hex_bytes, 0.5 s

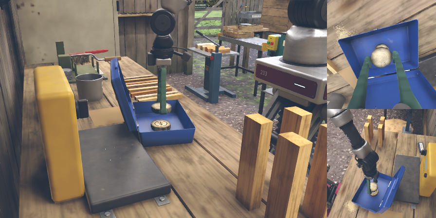R -5 345 892, -1 100 -1, 15 0 -99, 65. Camera 428, 0 37 93, 100 0 0

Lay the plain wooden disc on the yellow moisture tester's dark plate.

7F884D790800800800680
